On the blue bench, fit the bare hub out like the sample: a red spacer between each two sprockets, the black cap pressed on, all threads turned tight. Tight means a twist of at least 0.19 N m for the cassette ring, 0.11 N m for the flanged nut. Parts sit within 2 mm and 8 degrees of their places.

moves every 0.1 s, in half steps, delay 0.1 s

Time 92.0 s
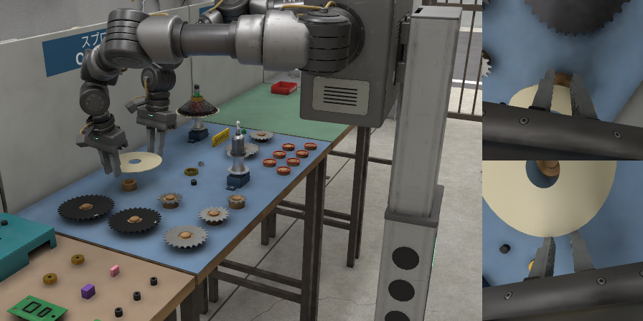C523 R439646609491599487417499556022e496551644 L417646576509599513417500555022e445549521

R546424523496494501500e526436564 L558422542
R546424523496494501500e530440561 L558424542503496497500
R546424525496494501500e533442558 L559424544503496497500
R546424525496494501500 L559424544503496497500
R546426525496492501500 L559426544503496497500e511450514
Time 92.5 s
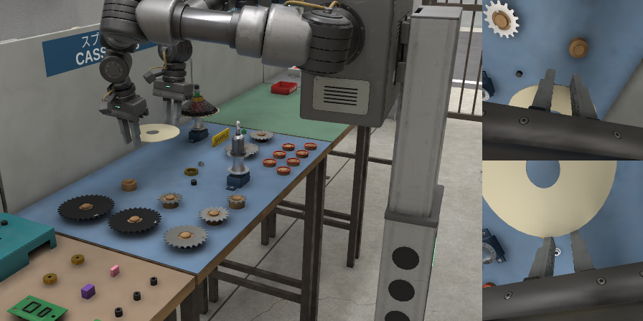C523 R451628618491599487416499554022e503535661 L430628584508599514415500553022e445537520

R543432519 L554434541e512456516
R536440517 L549440536503498497500
R526456509 L537456529
R516470500 L526470523
R507484494 L514486517
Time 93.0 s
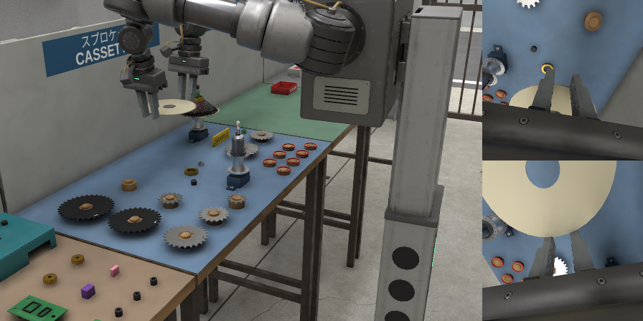C523 R461613626491599487414499552022e512524672 L441613591508599514414500551022e448527523

hold
L506496511
hold
hold
B496500498
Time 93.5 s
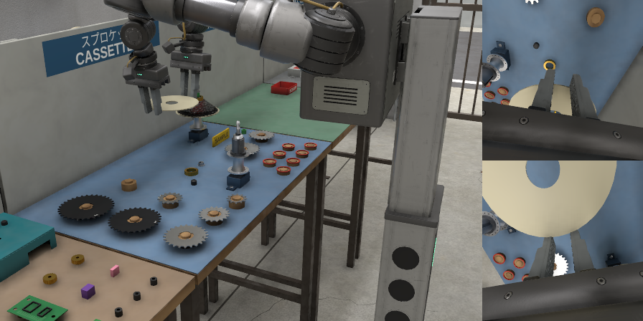C523 R462611626492599487414500552022e513523673 L442611591509599514414501551022e448526523

B484500493
B468500487
R507492486 B455501482
B451501480
B456501483
